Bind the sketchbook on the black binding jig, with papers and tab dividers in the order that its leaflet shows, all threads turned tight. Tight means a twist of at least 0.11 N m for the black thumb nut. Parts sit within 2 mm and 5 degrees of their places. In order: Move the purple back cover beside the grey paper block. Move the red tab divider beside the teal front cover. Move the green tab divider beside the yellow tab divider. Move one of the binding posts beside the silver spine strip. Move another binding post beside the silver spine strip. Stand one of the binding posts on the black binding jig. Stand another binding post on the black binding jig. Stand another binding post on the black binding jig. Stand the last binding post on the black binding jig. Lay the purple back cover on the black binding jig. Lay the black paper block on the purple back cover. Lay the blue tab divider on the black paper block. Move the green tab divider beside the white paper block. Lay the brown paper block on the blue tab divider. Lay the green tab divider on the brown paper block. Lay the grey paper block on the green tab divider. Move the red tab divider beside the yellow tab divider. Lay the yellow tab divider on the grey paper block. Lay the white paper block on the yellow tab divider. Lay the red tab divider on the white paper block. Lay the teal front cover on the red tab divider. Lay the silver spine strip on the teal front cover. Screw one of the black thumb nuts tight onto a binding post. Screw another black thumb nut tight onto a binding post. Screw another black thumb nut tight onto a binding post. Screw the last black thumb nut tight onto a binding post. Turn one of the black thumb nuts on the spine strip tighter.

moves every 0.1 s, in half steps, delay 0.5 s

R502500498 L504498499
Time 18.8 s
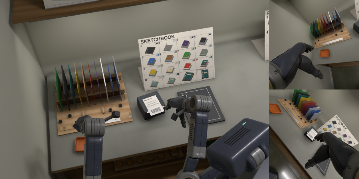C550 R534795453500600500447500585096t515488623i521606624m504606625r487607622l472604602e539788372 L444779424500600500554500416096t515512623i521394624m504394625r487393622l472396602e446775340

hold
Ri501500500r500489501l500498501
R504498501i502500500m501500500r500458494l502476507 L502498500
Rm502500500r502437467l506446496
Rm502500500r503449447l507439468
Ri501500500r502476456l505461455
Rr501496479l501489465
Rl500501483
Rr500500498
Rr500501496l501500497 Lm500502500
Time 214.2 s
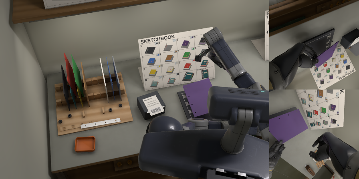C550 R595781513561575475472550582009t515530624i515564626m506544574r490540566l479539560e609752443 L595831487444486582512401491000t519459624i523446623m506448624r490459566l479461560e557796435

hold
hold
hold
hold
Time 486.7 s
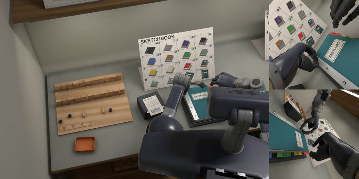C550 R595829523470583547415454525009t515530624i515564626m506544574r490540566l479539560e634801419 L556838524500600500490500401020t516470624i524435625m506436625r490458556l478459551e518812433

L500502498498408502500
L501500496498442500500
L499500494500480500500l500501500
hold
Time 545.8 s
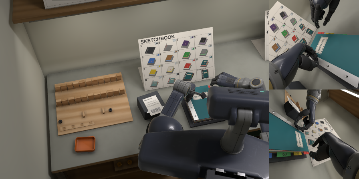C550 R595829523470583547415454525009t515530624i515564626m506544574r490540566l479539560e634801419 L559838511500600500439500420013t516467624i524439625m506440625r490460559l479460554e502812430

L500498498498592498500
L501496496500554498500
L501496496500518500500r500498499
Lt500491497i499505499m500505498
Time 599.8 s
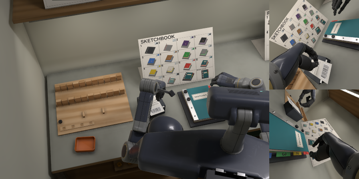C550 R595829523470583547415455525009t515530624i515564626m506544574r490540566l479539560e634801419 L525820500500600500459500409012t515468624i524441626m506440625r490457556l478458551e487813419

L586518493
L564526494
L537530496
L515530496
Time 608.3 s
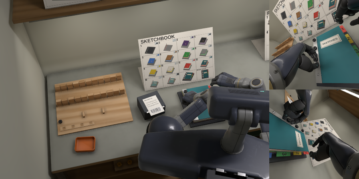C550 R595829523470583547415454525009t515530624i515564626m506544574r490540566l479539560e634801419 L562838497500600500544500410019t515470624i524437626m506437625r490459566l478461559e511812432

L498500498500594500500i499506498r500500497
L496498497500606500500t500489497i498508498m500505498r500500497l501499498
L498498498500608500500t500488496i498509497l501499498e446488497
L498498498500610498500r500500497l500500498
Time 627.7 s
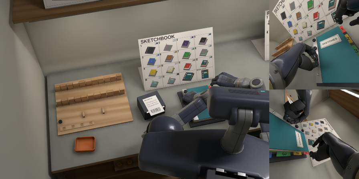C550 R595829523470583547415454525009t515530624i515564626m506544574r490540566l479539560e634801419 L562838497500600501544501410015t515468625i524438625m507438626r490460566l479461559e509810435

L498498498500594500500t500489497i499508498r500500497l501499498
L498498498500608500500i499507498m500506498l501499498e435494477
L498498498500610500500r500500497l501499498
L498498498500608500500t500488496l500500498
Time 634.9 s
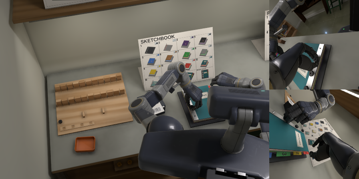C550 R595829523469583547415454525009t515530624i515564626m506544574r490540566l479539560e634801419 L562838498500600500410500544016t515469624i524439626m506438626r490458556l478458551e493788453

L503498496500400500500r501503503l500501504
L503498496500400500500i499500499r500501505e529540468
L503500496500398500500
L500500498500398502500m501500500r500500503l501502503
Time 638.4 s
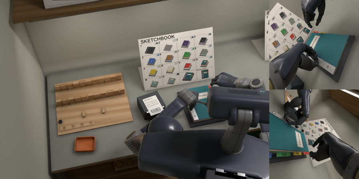C550 R595829523470583547415454525009t515530624i515564626m506544574r490540566l479539560e634801419 L562838497499600501442500418012t516466624i524438625m506440625r490460561l479460554e485805431

L500498498498610500500
L500498498498610500500
L502498498498582500500r500499499l500499499
L503496496500536500500
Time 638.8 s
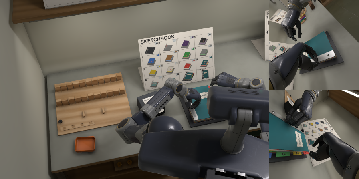C550 R595829523470583547415454525009t515530624i515564626m506544574r490540566l479539560e634801419 L562838498499600501402499481012t515466624i523438625m506440625r490459558l479460552e483794443

L499496496500508500500
hold
hold
L501498496500494500500t500490497r500499500
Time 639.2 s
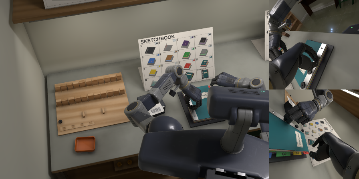C550 R595829523470583547415455525009t515530624i515564626m506544574r490540566l479539560e634801419 L562838498500600500418500557012t515466624i523438625m506440625r490459557l478459552e497784457

L501498496500482500500t500495499i500502499m500502499e486502496
L499498496502450502500t500501500i500499500m500499500r500501500
L499496496502418502500t500502500i500498500m500498500r500501500
L499496496500402498500t501503500i500497500m500497500e437546437
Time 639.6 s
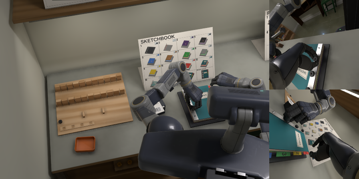C550 R595829523470583547415455525009t515530624i515564626m506544574r490540566l479539560e634801419 L562838498500600500423500563012t515466624i523438625m506440625r490458556l478458551e498784457

L498498498500400498500i500497500
L500498498500400500500t501502500i500499500
L503498496500402500500t500501500
L503498496502404498500
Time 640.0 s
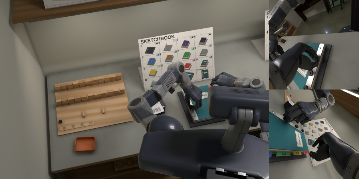C550 R595829523469583547415454525009t515530624i515564626m506544574r490540566l479539560e634801419 L562838498499600500409499540015t514468624i524438625m506438625r490458556l478458551e489789451

L503498496502404498500
L503500496500402500500t500501500m500499500r500501502l500501501
L502500498500400502500r500501506l501503503
L502500498500398502500i500499500l501502505e566524506
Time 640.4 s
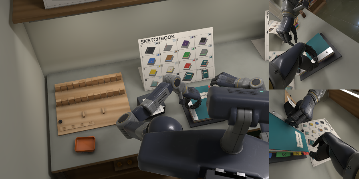C550 R595829523470583547415455525009t515530624i515564626m506544574r490540566l479539560e634801419 L561838498499600500406499467020t515470624i524435625m506435625r490458556l478458551e481798437

L502500498500398502500
L500502498500398502500r500500502l500500502e575500538
L501504496500402502500r500500502l500499503
L501502496502434502500r500500502l500500504
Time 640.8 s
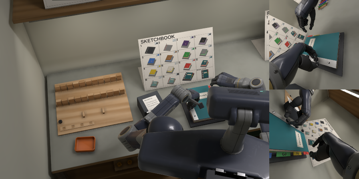C550 R595829523470583547415455525009t515530624i515564626m506544574r490540566l479539560e634801419 L562838497500600500452500412021t515471624i524435625m506435625r490459557l478459551e489808430

L501500496500472502500r500500502l500500503
Lr500500502
hold
hold
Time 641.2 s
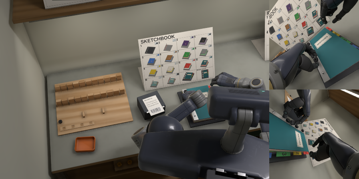C550 R595829523470583547415454525009t515530624i515564626m506544574r490540566l479539560e634801419 L562838498501600500527500404022t515471624i524435625m506435625r490460563l479461556e504809436

hold
L500500498500504500500t500495500i500504500m500505500
L500500498500510500500
L498500498500514500500m500505500
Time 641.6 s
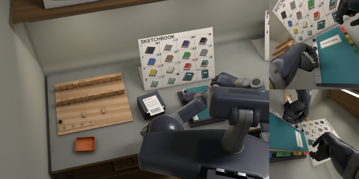C550 R595829523470583547415454525009t515530624i515564626m506544574r490540566l479539560e634801419 L562838497500600501547500412022t515471624i524435625m506435625r490460565l478461559e507808438

L498498498500518500500t500500499i500499500m500501499
L498498498500526500500t501495498i500501499m500503498
L500500498500538500500t501490497i499504499m500505498r500500497l501500497e467500489
L500500498500566500500t501491498i499503499m500504498
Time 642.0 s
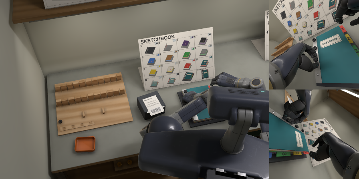C550 R595829523470583547415454525009t515530624i515564626m506544574r490540566l479539560e634801419 L562838497500600500544500410018t515469624i524436625m506437626r490460566l478461559e507808437

L498498498500594500500r500500497e432498471
L498498498500606500500t499493498i500503499r500500497l501499498
L498498498500608500500t499492498i500504499m499504499l501499498e429470499
L498498498500606500500t499491498i500505499r500500497l500500498
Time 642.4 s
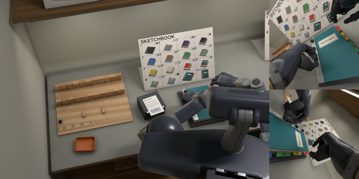C550 R595829523470583547415454525009t515530624i515564626m506544574r490540566l479539560e634801419 L562838497500600500528500404015t515468624i524437625m507439625r490460566l478461559e502809435

L498500500500602500500t499490497i499506499m500505498r500500497l500500498
L500500500498600500500m500506498l500500498
L500500500498600500500t500490497r500499497l500499498
L500500500498602500500i499506498l500499498
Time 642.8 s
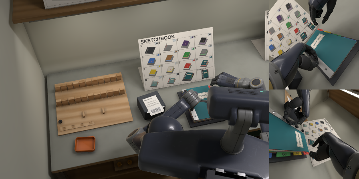C550 R595829523470583547415454525009t515530624i515564626m506544574r490540566l479539560e634801419 L562838497499600500460499409013t516466624i524437625m507439625r490460561l479460556e487806431

L500498498498606500500
L500498498498610500500t499490497r499499499l500499499
L501498496498612500500e581444574
L501498494498582500500t500489496r499498499
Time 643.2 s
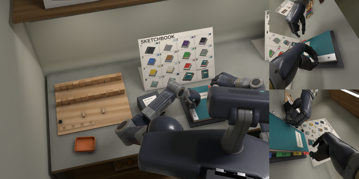C550 R595829523470583547415455525009t515530624i515564626m506544574r490540566l479539560e634801419 L562838498498600500407499463012t515466624i524438625m506439625r490460558l479460553e481795440

L497498491498538502500
L494498489
Lt501491497
hold
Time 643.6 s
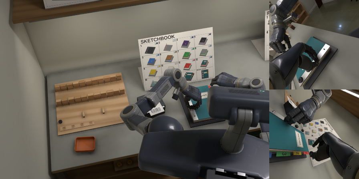C550 R595829523470583547415455525009t515530624i515564626m506544574r490540566l479539560e634801419 L562838499500600501409499540013t516466624i523433626m506442624r490458556l478459551e493785455

L499498496500500500500
hold
hold
hold
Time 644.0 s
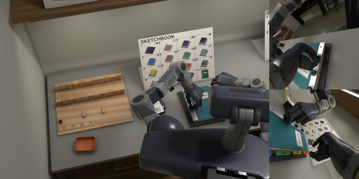C550 R596829523470583547415454525009t515530624i515564626m506544574r490540566l479539560e634801419 L563838499501600501422500562010t515464623i522433626m506445623r490457556l478458551e497782458

L500498498500500500500
hold
hold
hold
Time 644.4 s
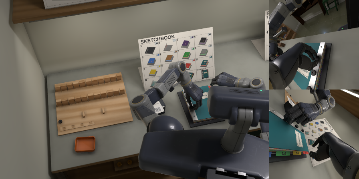C550 R595829523470583547415454525009t515530624i515564626m506544574r490540566l479539560e634801419 L563838499502600502421501562009t515463623i523433626m506445623r490457556l478458551e497783457

hold
L492500489497498506500t502496499i500507498
L490500484495488507500t501502501i500504499m500496501r500500503l500500502
L490500484495456507500t501509502i501500500m500491502r501503505l501502506
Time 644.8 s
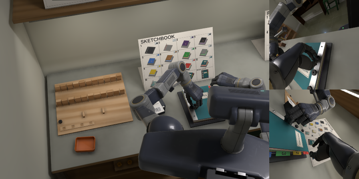C550 R595829523470583547415454525009t515530624i515564626m506544574r490540566l479539560e634801419 L563838500503600503421501562005t514460622i523436626m506445623r490457556l478458551e497783457

L490498484497424504500t502511502i501499500m501490502r500503509l501502505e440536454
L492500489498410502500t503510502i501498500l500501503e436540441
L497500491498414500500t503506501r500500504l500500502e454538446
L503500496500446500500t500502500r500500502e477524466
L504498499500480500500t500499500l500500502
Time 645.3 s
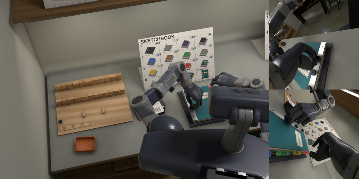C550 R596829523469583547415454525009t515530624i515564626m506544574r490540566l479539560e634801419 L563838499501600501416500554008t513462623i523436625m506443624r490457557l478458552e493785455

Lr500500501
hold
hold
hold
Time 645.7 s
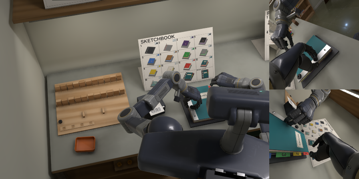C550 R595829523470583547415455525009t515530624i515564626m506544574r490540566l479539560e634801419 L561838497500600500400500496024t516473625i524434625m507434625r490460565l478460557e482793444

Ll501501501
L499500496
hold
hold
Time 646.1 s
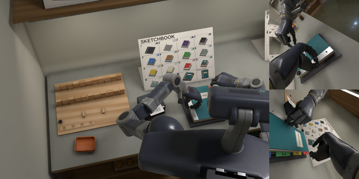C550 R595829523470583547415454525009t515530624i515564626m506544574r490540566l479539560e634801419 L562838498500600500400500492023t515472625i524434625m507434625r490460566l478460559e482793444

hold
Lt500494500i500505500m500505500
L500498498500502500500
L500498498500506500500i499506500m500505500
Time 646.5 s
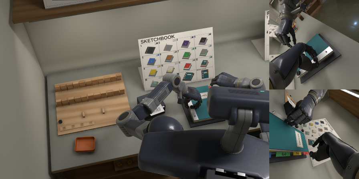C550 R595829523470583547415455525009t515530624i515564626m506544574r490540566l479539560e634801419 L561838497500600500400500492023t515472625i524434625m507434625r490460566l479461559e482793443

L500498498500508500500t500496498i499501499m499502498
L500498498500512500500t501489496i499504498m499505497r500500497l500500498
L500498498500520500500t501488495l501500497
L500498498500546500500t501487496i499505498m500506498r500500497
L500498500502572500500t501484494i499508497m500509496r500500497l501499497
L502498500500584500500t500483494i498509497m500510496r500500497e561452562
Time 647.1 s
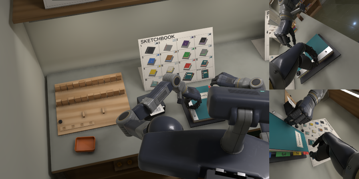C550 R595829523470583547415454525009t515530624i515564626m506544574r490540566l479539560e634801419 L562838497500600500400500495015t515468625i524439626m507437626r490460566l479461559e482793444

L502496498500582500500t500482493r500500497l500500498
L502496498500550500500t500480493i498510497m500511496r500500497l500500498
L501496496500516500500t499482493i499509497m500510496l500500498
Lm499509496r500499497l500499498
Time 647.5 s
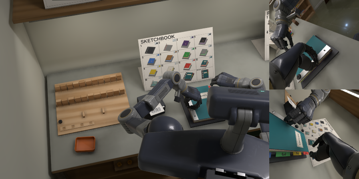C550 R595829523470583547415455525009t515530624i515564626m506544574r490540566l479539560e634801419 L561838497500600500402500522012t516465623i524439625m506437625r490460563l479461557e488789450

Lt499483494i499507498l500499498
Lt499484494m500508496
Lt499489497i499504499m500506498
L500496498500494500500t500497499i500501499m500502499l500500501
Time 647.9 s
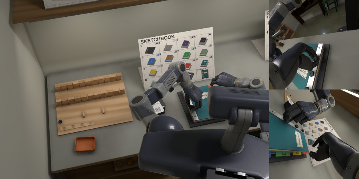C550 R595829523470583547415454525009t515530624i515564626m506544574r490540566l479539560e634801419 L562838498500600500423500563011t517465624i523439625m506438625r490460560l479460554e497782458

L500496498500482500500t500501500i500499500m500499500r500500501
L501496496502450500500t500502500i500498500m500498500
L499496496502420500500t500502500i500497500m500498500e439536452
L499498496500408500500m500498500
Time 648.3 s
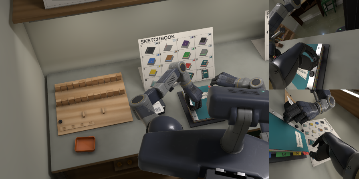C550 R595829523470583547415455525009t515530624i515564626m506544574r490540566l479539560e634801419 L562838498500600500423500563012t516465624i524439625m506438625r490460557l479459552e497782458

L501500496500414498500
L502500498500450498500i500501500
L502500498500484500500t500502500i500501500r500500502l500500501
Lt500503500i500499500
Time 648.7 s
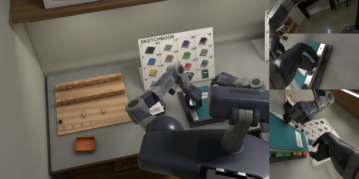C550 R595829523469583547415454525009t515530624i515564626m506544574r490540566l479539560e634801419 L562838498499600501405499532017t516468624i524437625m506436625r490460558l478459553e488787451

Ll500500502
Lt500496500i500503501m501505500r500500506l501502506
Lt500496500i500503501
L498498498500502500500i500504500m500505500
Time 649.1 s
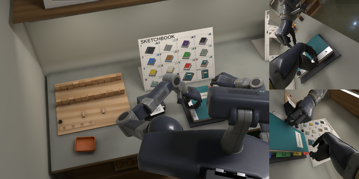C550 R595829523470583547415454525009t515530624i515564626m506544574r490540566l479539560e634801419 L562838498500600500400500492018t516469624i524437625m506434625r490460559l478459553e482793443

L500498498500506500500t500496499i499502499m500502499e501492508
L500498498500508500500t501488496i499505498m499506497r499500498l500499498e502490511
L498500498500512500500t502481493i498508497m499509495r500500497l501500497
L500498498500522500500t501483494l501500497
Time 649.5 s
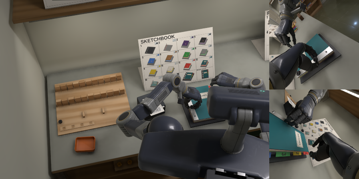C550 R595829523470583547415455525009t515530624i515564626m506544574r490540566l479539560e634801419 L562838497500600500400500492016t516468624i524438626m507437626r491460564l479461558e482793443

L500498498500550500500t501483494i499509497m500510496r500500497l501500498
L500498498500576500500t500482494i499510497r500500497l500500498
L502498500500586500500l500500498
L502496498500578500500r500500497l500500498e566454555
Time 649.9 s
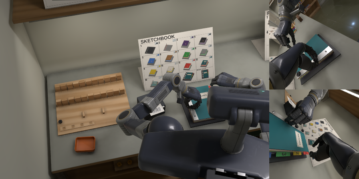C550 R595829523470583547415455525009t515530624i515564626m506544574r490540566l479539560e634801419 L562838497500600500400500499012t516466623i523439625m506438625r490460564l479461558e482792445

L501496496500546500500t500483494i498508497l500499498
Lt500485494m500508496r500499497l500499498
L498496498502502500500t500486495i499507498m500508497l500499498
L500498498t499486495i499506498m500507497
